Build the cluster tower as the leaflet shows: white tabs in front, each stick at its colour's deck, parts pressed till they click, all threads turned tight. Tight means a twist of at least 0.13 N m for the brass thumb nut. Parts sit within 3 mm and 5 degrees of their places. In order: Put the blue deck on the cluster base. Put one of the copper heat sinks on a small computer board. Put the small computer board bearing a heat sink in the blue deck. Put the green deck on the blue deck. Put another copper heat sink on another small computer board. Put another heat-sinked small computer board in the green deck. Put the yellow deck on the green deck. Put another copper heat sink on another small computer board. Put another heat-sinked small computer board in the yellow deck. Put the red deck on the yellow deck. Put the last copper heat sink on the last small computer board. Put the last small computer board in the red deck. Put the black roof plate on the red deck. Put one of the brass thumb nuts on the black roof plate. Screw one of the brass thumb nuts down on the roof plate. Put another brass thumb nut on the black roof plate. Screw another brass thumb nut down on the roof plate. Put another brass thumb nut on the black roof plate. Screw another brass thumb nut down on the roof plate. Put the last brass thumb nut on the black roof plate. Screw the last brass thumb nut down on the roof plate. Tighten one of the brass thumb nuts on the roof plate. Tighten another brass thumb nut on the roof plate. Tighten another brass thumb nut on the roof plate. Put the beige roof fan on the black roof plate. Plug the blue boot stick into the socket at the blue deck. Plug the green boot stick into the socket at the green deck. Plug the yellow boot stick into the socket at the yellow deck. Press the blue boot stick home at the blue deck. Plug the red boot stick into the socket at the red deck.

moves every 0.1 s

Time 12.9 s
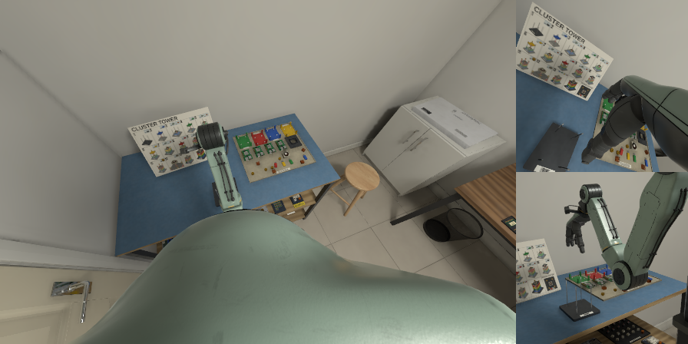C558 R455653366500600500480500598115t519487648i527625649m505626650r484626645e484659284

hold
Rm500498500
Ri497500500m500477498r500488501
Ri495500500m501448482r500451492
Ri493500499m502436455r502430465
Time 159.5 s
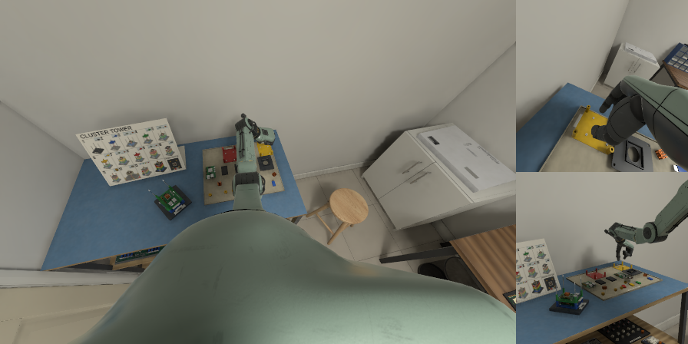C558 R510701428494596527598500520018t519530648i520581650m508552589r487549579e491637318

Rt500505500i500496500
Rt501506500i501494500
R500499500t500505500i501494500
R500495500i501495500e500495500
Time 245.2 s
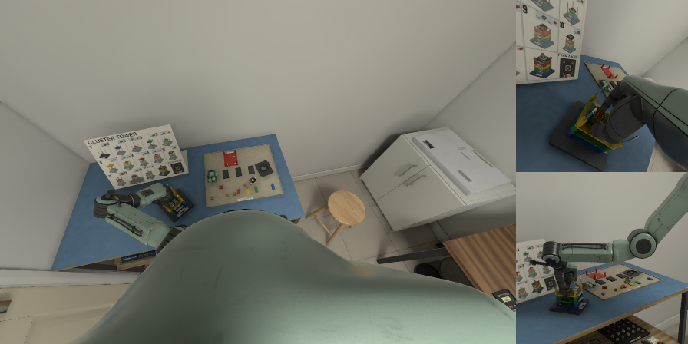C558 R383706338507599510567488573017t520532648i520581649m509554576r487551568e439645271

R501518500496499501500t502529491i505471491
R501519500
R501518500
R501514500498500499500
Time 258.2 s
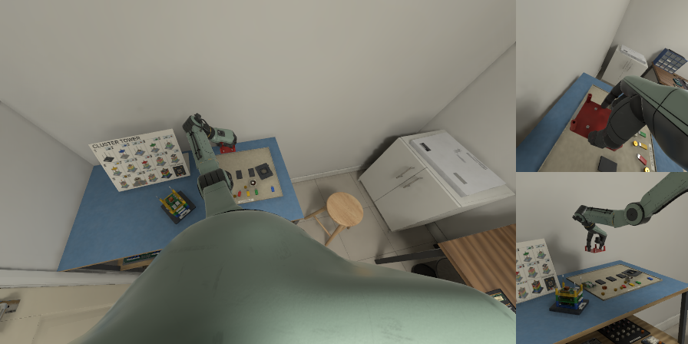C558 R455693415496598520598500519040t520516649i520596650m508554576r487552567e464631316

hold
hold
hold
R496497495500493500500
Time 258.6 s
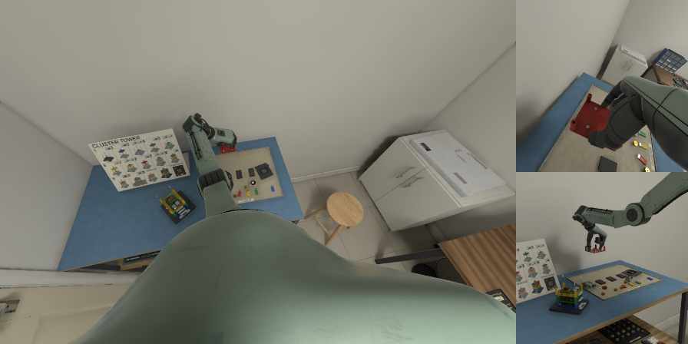C558 R455692415496598520598500520040t520516649i520596650m508554576r487552567e464631316

R492496489500485500500
R490496486500482500500
R489496486501481500500
R488497486501481500500
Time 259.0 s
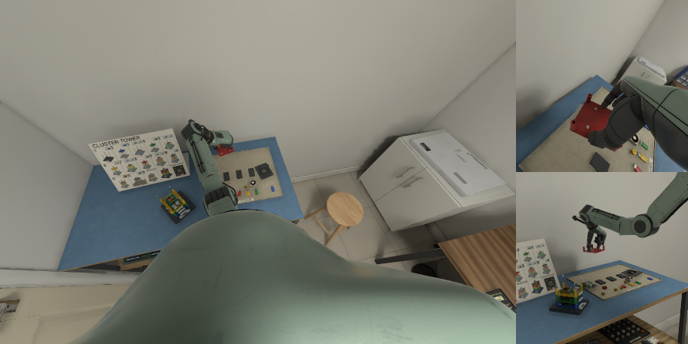C558 R450690409491598519589500547040t520516649i520596650m508554576r487552567e468642305

R488498486500481500500
R489497487500481500500
R489498487500481500500
R489498487500481501500
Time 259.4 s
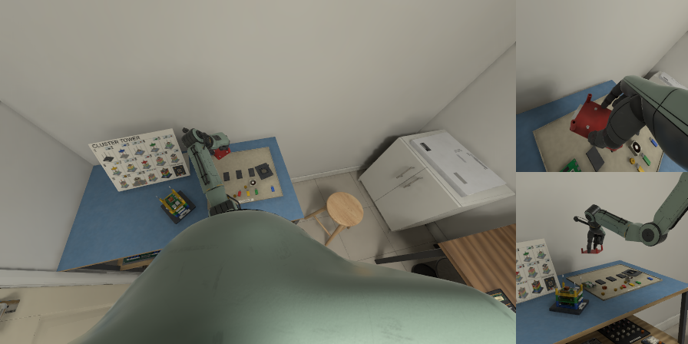C558 R445689403486598515571499570040t520516649i520596650m508554576r487552567e472650296

R489498487500481501500
R489498487500481500500
R489498487500481500500
R489499487500481501500
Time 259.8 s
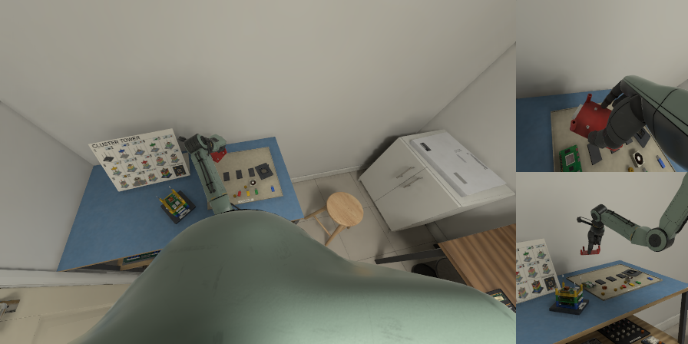C558 R440689397482598510548499588040t520516649i520596650m508554576r487552567e476655289

R489499487500481501500
R488499487500481500500
R488499487500481500500
R488499487500481501500
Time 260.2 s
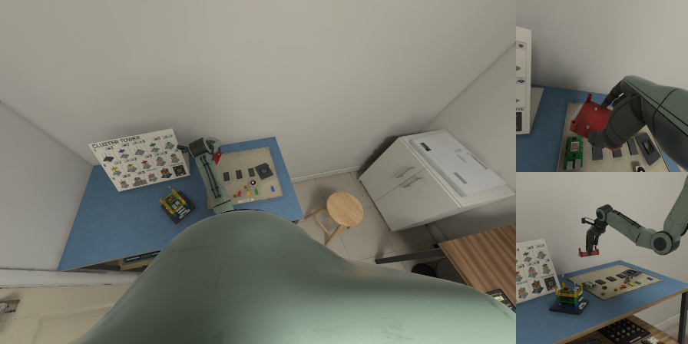C558 R434688391480598505520499598040t520516649i520596650m508554576r487552567e479658284

R489500487499482501500
R489500487499482500500
R488500488500481500500
R488500487500481501500
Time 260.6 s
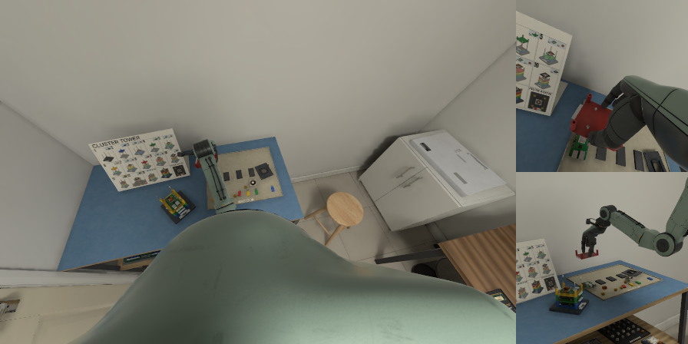C558 R429688385480598499492500600040t520516649i519596650m508554576r487552567e481659281

R488500487500481501500
R488500487500481500500
R488499487500481500500
R488499487499481501500
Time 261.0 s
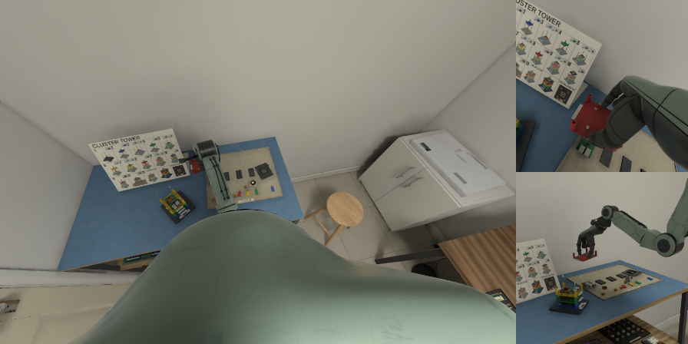C558 R424688379481598493463499593040t520516649i519596650m508554576r487552567e482660281

R488499487499481501500
R488500487500481500500
R488500487500481500500
R488500487499481500500
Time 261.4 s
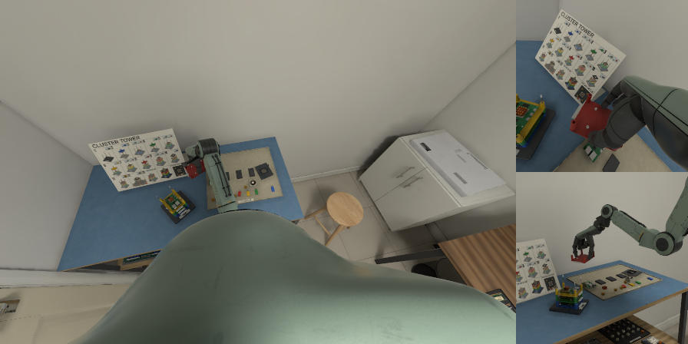C558 R418688373484598488438500578040t520516649i519596650m508554576r487552567e482659283

R488500487499481500500
R487500487499481501500
R487500487499481501500
R487500486500481500500
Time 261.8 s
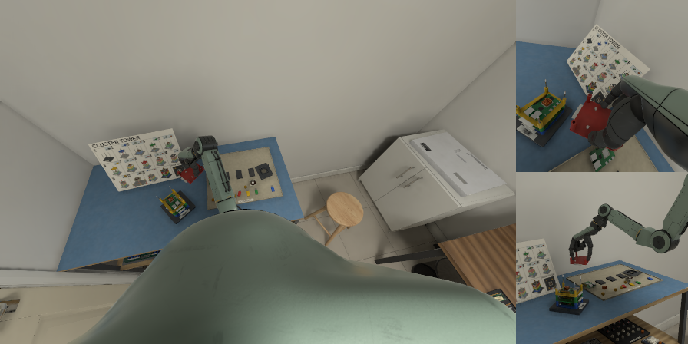C558 R413688367488598483418500557040t520516649i519596650m508554576r487552567e480657286

R487499486500481500500
R488500487499481500500
R488500487499481500500
R488500487500481500500
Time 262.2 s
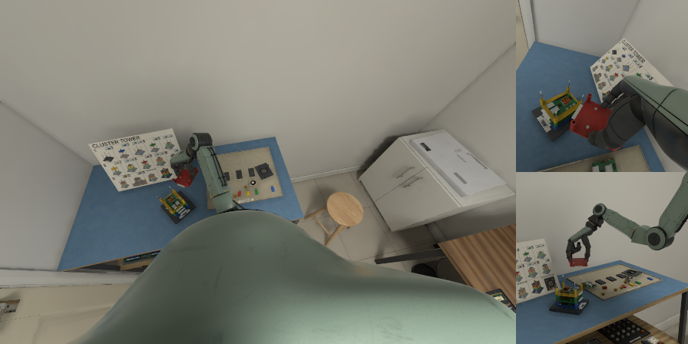C558 R408689360494598480405500530040t520516649i519596650m508554576r487552567e477654291

R487500487500481500500
R487500486499482500500
R487500486499482500500
R487501486500481500500
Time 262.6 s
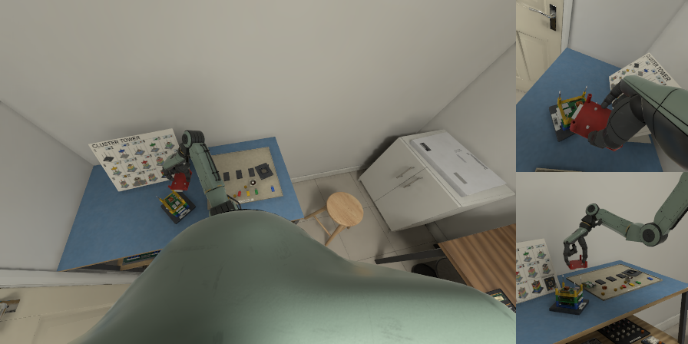C558 R402689354500598479400500502040t520516649i519596650m508554576r487552567e472651295

R488501487500481500500
R488501487500481500500
R487501487500481500500
R487502486499481500500
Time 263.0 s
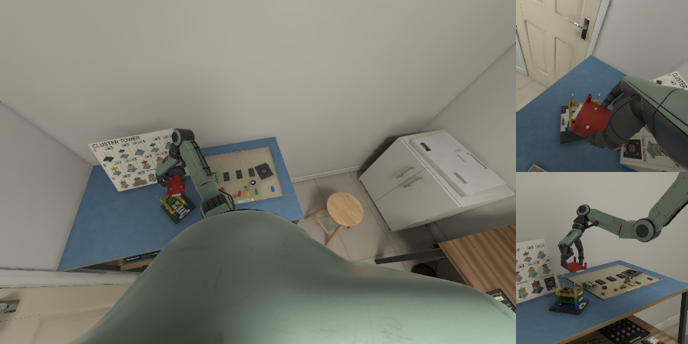C558 R397690348506598480404500473040t520516649i519596650m508554576r487552567e466646299

R487502486499481500500
R488502486500482500500
R488502486500482500500
R488503486500481500500
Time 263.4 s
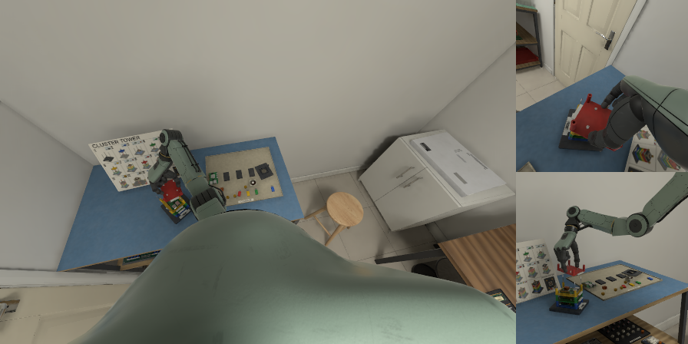C558 R392691342511598483416500446040t520516649i519596650m508554576r487552567e458640302

R487503487500481500500
R488504487500482500500
R489503488500484500500
R494501492500490500500
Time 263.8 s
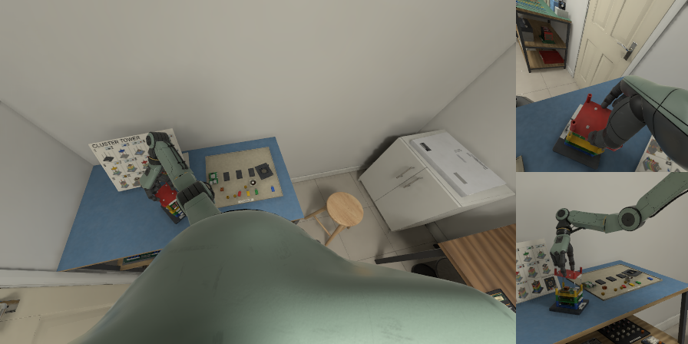C558 R387692337515598486432500426040t520516649i519596650m508554576r487552567e450633304

hold
R501500500
hold
hold
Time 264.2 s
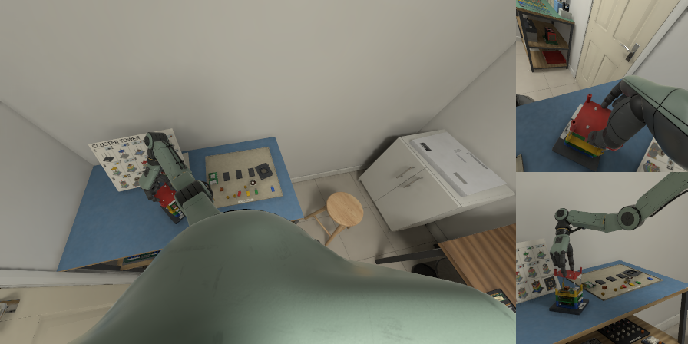C558 R387692337515598486433500426040t520516649i519596650m508554576r487552567e449633304

hold
hold
hold
hold
R499506501497499498500
